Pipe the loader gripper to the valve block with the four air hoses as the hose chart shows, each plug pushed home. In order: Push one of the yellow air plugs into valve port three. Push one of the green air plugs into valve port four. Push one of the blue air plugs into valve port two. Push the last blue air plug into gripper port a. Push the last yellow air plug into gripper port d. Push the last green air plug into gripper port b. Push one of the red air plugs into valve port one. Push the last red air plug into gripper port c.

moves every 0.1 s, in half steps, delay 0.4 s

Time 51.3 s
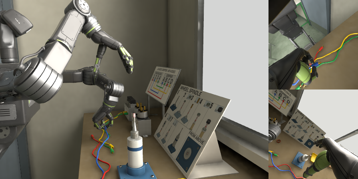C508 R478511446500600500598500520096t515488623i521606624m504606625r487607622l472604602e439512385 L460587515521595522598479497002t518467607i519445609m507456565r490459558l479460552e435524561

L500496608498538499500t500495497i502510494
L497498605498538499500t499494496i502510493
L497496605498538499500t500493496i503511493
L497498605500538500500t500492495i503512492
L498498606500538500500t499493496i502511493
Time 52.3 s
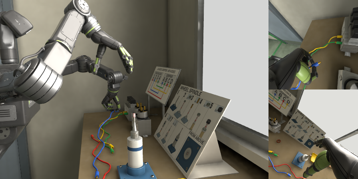C508 R477511446500600500598500520096t515488623i521606624m504606625r487607622l472604602e439512385 L467580567530595502576477440003t518467607i519445609m507455562r490457556l478459551e417509595

L491518604500538500500t500493495i502511493e434522544
L489518602498538499500t500492495i502512492e436520538
L493524600498536499500t500491494i503513491
L500532590498528499500t500490494i502514491
L508540569500518500500t500489493i502514490
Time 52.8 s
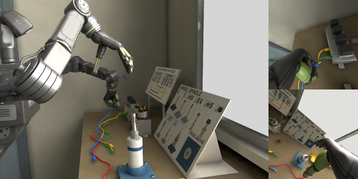C508 R477511446500600500598500520096t515488623i521606624m504606625r487607622l472604602e439512385 L466582596528595489550476417003t518467608i519445609m507455562r490457556l478459551e399511611

L514542542501508498500i503514491
L516530519
L508512503
Lt500491494i503512492
Lt499495496i502509494
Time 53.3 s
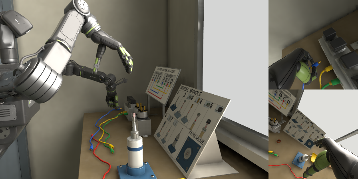C508 R477510446500600500598500520096t515488623i521606624m504606625r487607622l472604602e439512385 L465591620524595480525474407003t518468608i519445609m507455562r490457556l478459551e387517618

L498496499t499496497i502508495
L503494502500506500500i502509495
L514492505500514503500
L517490504500516503500
L513494502
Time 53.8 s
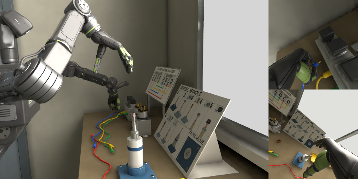C508 R477511446500600500598500520096t515488623i521606624m504606625r487607622l472604602e439512385 L467595623524595480524474407003t518468608i518445609m507455562r490457556l478459551e389518617

L512496504
L513498502
L512496501
Lt500495496i501510493
Lt501494496i502511493
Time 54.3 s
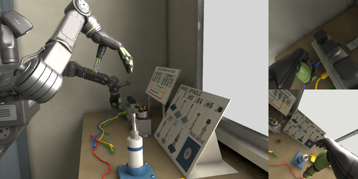C508 R478511446500600500598500520096t515488623i521606624m504606625r487607622l472604602e439512385 L470594624521595478517474405003t518468608i519445609m507455562r490457556l478459551e391518616

Lt502492495i503512492
Lt502491494i503513491
Lt503490494i502514490
L497496498500500497500t503489493
L488496496
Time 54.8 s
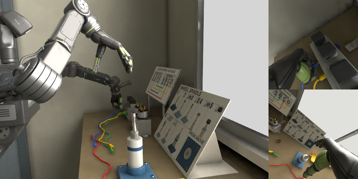C508 R477510446500600500598500520096t515488623i521606624m504606625r487607622l472604602e439512385 L472594624521595478517474405003t516467608i518444610m507455562r490457556l478459551e393518615

L481498496500500497500
L477498494t501493495i502511493
L481498496t501496497i502508495
L490496498
Li502509495
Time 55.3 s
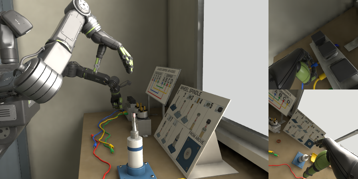C508 R478511446500600500598500520096t515488623i521606624m504606625r487607622l472604602e439512385 L472594624522595478516474405003t517467608i518445609m507455562r490457556l478459551e391518616

L498498499
hold
hold
hold
L497496498
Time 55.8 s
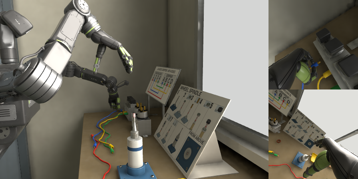C508 R477511446500600500598500520096t515488623i521606624m504606625r487607622l472604602e439512385 L468594623523595478516474405003t517467608i519445609m507455562r490457556l478459551e388518618

L498496496
hold
hold
hold
L506498502499496504500
L512498504500492507500
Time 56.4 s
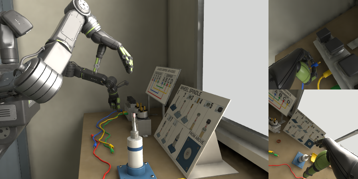C508 R477511446500600500598500520096t515488623i521606624m504606625r487607622l472604602e439512385 L468594623523595478516474405003t517467608i520445609m507455562r490457556l478459551e388518618

L513498502
L512498501
L513496502
L513496502
hold
Lt501495497i501509494
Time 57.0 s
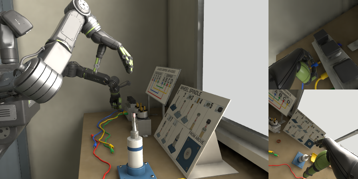C508 R478511446500600500598500520096t515488623i521606624m504606625r487607622l472604602e439512385 L470594624520595478520474406003t517467608i520445609m507455562r490457556l478459551e392518616

L503496500t501494496i501510493
Lt502493495i502511492
L503496500t502489494i502514490m500500501
L510498503t504483489i505520485r500500501
L521498505t504478485i506524480
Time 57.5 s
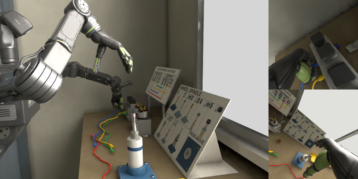C508 R477511446500600500598500520096t515488623i521606624m504606625r487607622l472604602e439512385 L473594624520595478521474406003t517467608i520445610m507455562r490457556l478459551e394519615

L525496506
L528494502t505476484i506525479r500500499
L525494503
L525492503t506476483i506524480
hold
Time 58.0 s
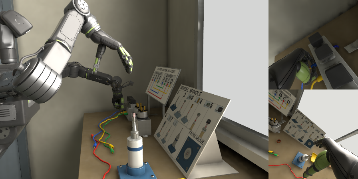C508 R477510446500600500598500520096t515488623i521606624m504606625r487607622l472604602e439512385 L474595625520596478521474406003t516467607i519445609m507455563r490457557l478458551e396519614

hold
L507492500e500490500
L496492499
L494494498
hold
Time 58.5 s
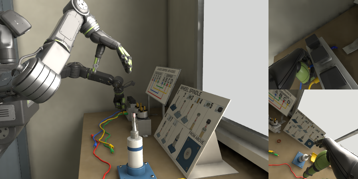C508 R477510446501600500598499520096t515488623i521606624m504606625r487607622l472604602e439512385 L476595625520596478521474406002t512466607i518444610m507455563r490457556l478459551e399520612

hold
hold
Lt505482489i504520485
Lt501494497i501508496
Lt500501500i500499500
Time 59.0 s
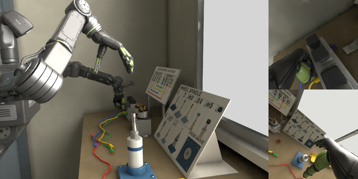C508 R478511446500600500598500520096t515488623i521606624m504606625r487607622l472604602e439512385 L476595625520595478521474406001t513466607i518444610m507455563r490457556l478459551e397518613

Lt500504500i500497500
Lt500506501i500495499
Lt502510500i499488497m500501505r500500503l500500503
Lt503503499i499492498m500500506r500501504l500501503
Li499496499m500500506r500502507l501502506
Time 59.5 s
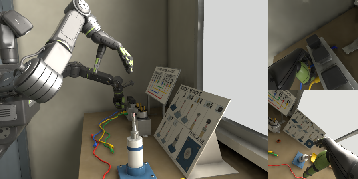C508 R477511446500600500598500520096t515488623i521606624m504606625r487607622l472604602e439512385 L476594625521595478520474406003t513467607i518443611m507455563r490457556l478459551e397518613

L497494498t502497499m499500506r500501504l500501504
L494474498i500501500r500499503l500500503
L486452495500502500500t501500500i500500499m500501504r500500502l500500502
L469450478502512497500m500500501
L457462457506524495500m500501501
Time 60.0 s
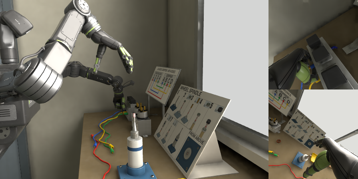C508 R477511446500600500598500520096t515488623i521606624m504606625r487607622l472604602e439512385 L476594625521595478520474406014t516473607i517433608m507455569r490459561l479460555e397518613

L461478431508532496500r500501502l500500501
L475494411508534496500
L483502402508534496500
L483502400508534496500e504492498
L481502399508534496500l501501501e511492495
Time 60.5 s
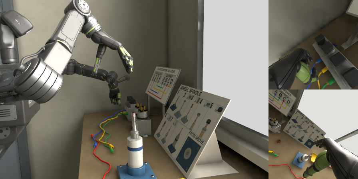C508 R477511446500600500598500520096t515488623i521606624m504606625r487607622l472604602e439512385 L469585619520596479508477403012t517472606i517434607m506456574r490459564l478460558e389514617

L482500401506534495500e519496491
L480502400506534495500e521496491
L482502401506534495500
L483502400508534496500
L483500400509534494500
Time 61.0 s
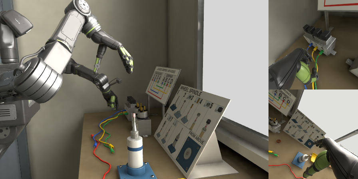C508 R478511446500600500598500520096t515488623i521606624m504606625r487607622l472604602e439512385 L464585592518596480476485404012t517472606i517434607m506457574r490460566l479461559e387513618

L482502401507534493500
L482502401506532495500
L482502401508534496500e560494457
L480502400508534496500e562492453
L480500403506534495500e560498447
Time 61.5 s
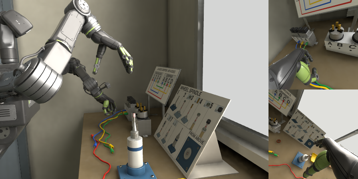C508 R478511446500600500598500520096t515488623i521606624m504606625r487607622l472604602e439512385 L460586565517597482446494416012t517472606i517434607m506457574r490460566l479461560e396512613

L482500401506534495500
L482502401506534495500
L482502401508534496500
L480502403509534494500
L481504406507534493500
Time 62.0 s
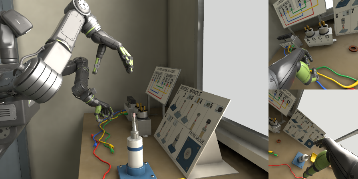C508 R478511446500600500598500520096t515488623i521606624m504606625r487607622l472604602e439512385 L455587539516597484423502437012t517472606i517434607m506457574r490460566l479461560e412512601

L483516410506534495500
L485528421506532495500
L488536445505526496500
L490536469504520498500
L495522487501510498500
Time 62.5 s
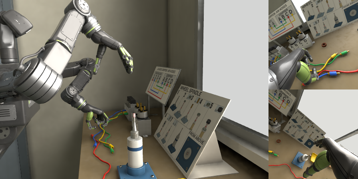C508 R478511446500600500598500520096t515488623i521606624m504606625r487607622l472604602e439512385 L451588512516598486407510465012t517472606i517434607m506457574r490460566l479461560e427513581

hold
hold
hold
hold
hold
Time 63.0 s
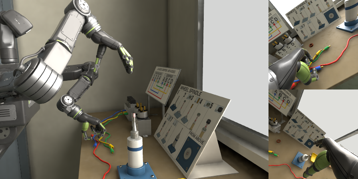C508 R478511446500600500598500520096t515488623i521606624m504606625r487607622l472604602e439512385 L449596501516598487403514482012t517472606i517434607m506457574r490460566l479461560e433519569

L499498504
hold
hold
L499498502
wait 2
L494504501
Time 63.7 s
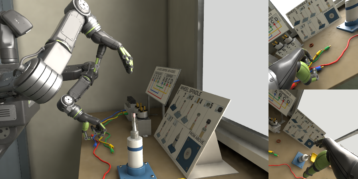C508 R478511446500600500598500520096t515488623i521606624m504606625r487607622l472604602e439512385 L449596501516598487403514482012t517472606i517434607m506457574r490460566l479461560e433519570

L490508500
L487514501501502498500
L487518501
L490522500
L494522501
L497518500
L499512502
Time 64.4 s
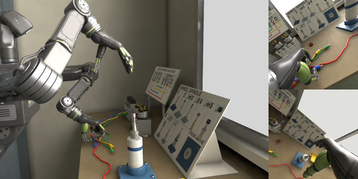C508 R478511446500600500598500520096t515488623i521606624m504606625r487607622l472604602e439512385 L448598501516598487403514483012t517472606i517434607m506457574r490460566l479461560e433521569

L499506502
hold
hold
hold
Lt500495500i500504501
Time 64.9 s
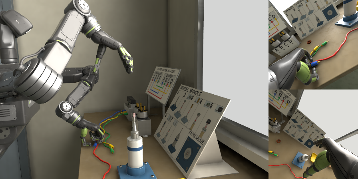C508 R478511446500600500598500520096t515488623i521606624m504606625r487607622l472604602e439512385 L447603501517598487402514483012t517472606i517434607m506457574r490460566l479461560e433525568

hold
Li500505500
Li501506500
Lt500499500i501506500
Lt500503500i501505500
Lt500504500i500506500
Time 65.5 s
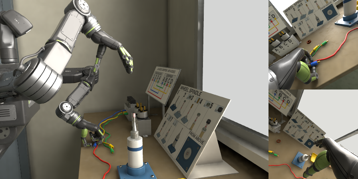C508 R478511446500600500598500520096t515488623i521606624m504606625r487607622l472604602e439512385 L447604501517598487402514483007t517469607i518437608m506457574r490460566l479461560e433525568

Lt500499499i500503498
Lt501493497i501506496m500499498r500500498l500500498
Lt501488495i502508494m500500497r500500497
L498486503t501489495i502510494m500500497l501500497
Re500500500 L501464506499496502500t500488495i502512493m500500497r500500497l501499497e498468506
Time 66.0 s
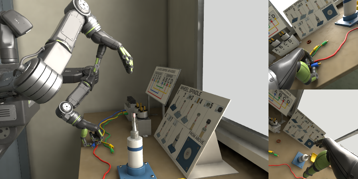C508 R478511446500600500598500520096t515488623i521606624m504606625r487607622l472604602e439512385 L447604501517598487402514483005t517470606i518444609m506457574r490460566l479461560e433525568

L512446518499488502500m500500497r500500497
L526438533498476503500t500489494m500500497l500500498
L535438544497466505500t501488493m500500497r500500497l500500498
L537440548495462504500
L533448547496464502500t503488493m500500497r500500497l500499498
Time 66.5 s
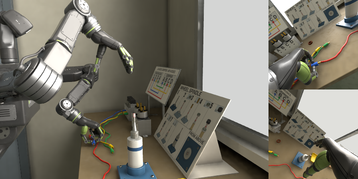C508 R478511446500600500598500520096t515488623i521606624m504606625r487607622l472604602e439512385 L448599502516598487403514481002t518467607i522444608m506456570r490460562l479461556e433522568

L524460546498464503500
L514474542497464505500
L507488539497464505500t504488492i496512492m500499498r499499499l500499498
L503496541498462503500
L500498542498462503500
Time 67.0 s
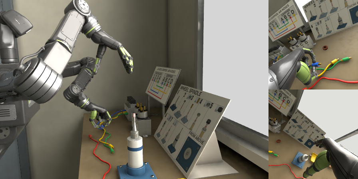C508 R478511446500600500598500520096t515488623i521606624m504606625r487607622l472604602e439512385 L457584514517598489413509451001t517467607i526445608m506456565r491460559l479460553e429512577

L498498540497464505500i502511493m500499499r500499499l500499499
L498498540497464505500
L501498540497464505500e494496508
L500500539497464505500i501512493r500498499e495484504
L500498539498464503500e496476499
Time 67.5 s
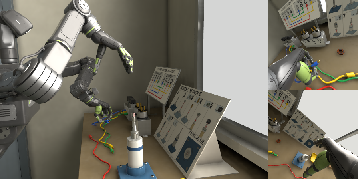C508 R478511446500600500598500520096t515488623i521606624m504606625r487607622l472604602e439512385 L459582525516598492435504424003t520467608i518444608m506456563r490459557l478459551e427512580

L501496540498464503500t501488493i501511493e494474501
L500500542497464505500e493482503
L498502540497462505500
L498506540497462505500
L497508539497464505500
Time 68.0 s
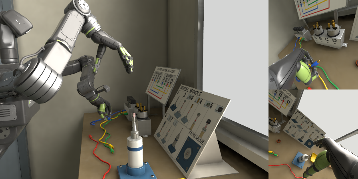C508 R478511446500600500598500520096t515488623i521606624m504606625r487607622l472604602e439512385 L459582535515599494464500407003t520467607i518443608m506455562r490457556l478458551e426510583

L497512539497464505500
L495512538498464503500e494508513
L495512538498464503500e494496508
L497512539497464505500e493496510
L497512535497468505500e494500508
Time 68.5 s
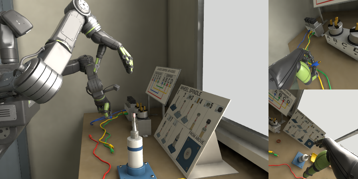C508 R478511446500600500598500520096t515488623i521606624m504606625r487607622l472604602e439512385 L459584546512599495498496400003t520467607i521443609m506455562r490457556l478458551e424509586

L496510527498476503500e495508511
L497504518499484502500e496508509
Le499500502
L496500502
hold
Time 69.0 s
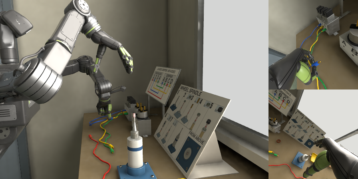C508 R478511446500600500598500520096t515488623i521606624m504606625r487607622l472604602e439512385 L459588555509599496530493405003t520467607i521443609m506455562r490457556l478458551e422510589

hold
hold
L516504512498504503500
L537510521495508507500
L554514528495510511500
L561516531496510512500
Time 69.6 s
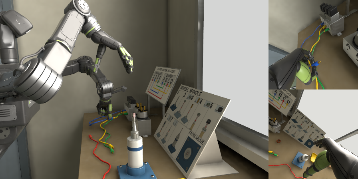C508 R477511446500600500598500520096t515488623i521606624m504606625r487607622l472604602e439512385 L458588557509600496534493406003t520467607i521443609m506455562r490457556l478458551e421510590

L555516526497508508500
L538514515
L518508505
hold
hold
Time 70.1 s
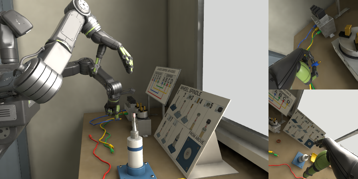C508 R478511446500600500598500520096t515488623i521606624m504606625r487607622l472604602e439512385 L469592562501600493529493405003t520467607i521443609m506455562r490457556l478458551e423513588

hold
L496498502t501486491i500514491
L493498500t502479486i502520486m500500501r500500501l500500501
L491498499t502477484i502522484
L491498499t502476484i504523484
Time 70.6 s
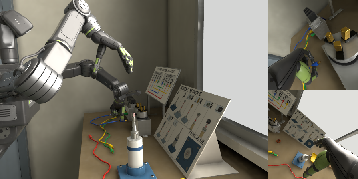C508 R477511446500600500598500520096t515488623i521606624m504606625r487607622l472604602e438512385 L474594564500600492527492404003t520467607i521443609m506455562r490457556l478458551e425515586

Lt502476483r500500499l501500500
Lt502475482m500500499
hold
hold
L500498503t501478484i504519486
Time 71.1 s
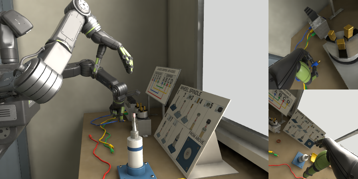C508 R478511446500600500598500520096t515488623i521606624m504606625r487607622l472604602e438512385 L473594564500600492527492404003t520467607i519444609m506455563r490457557l478458551e425515586

L503498502t501480486i503517488
Lt501482488i503516490
Lt501483489i503515491
Lt500484489i502514491
Lt500485490
Li502513492
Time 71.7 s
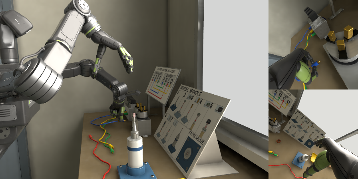C508 R478511446500600500598500520096t515488623i521606624m504606625r487607622l472604602e439512385 L474594564500600492527492404003t520467608i519444609m506455562r490457556l478458551e425515586

hold
Lt500486492
hold
Lt501487492
hold
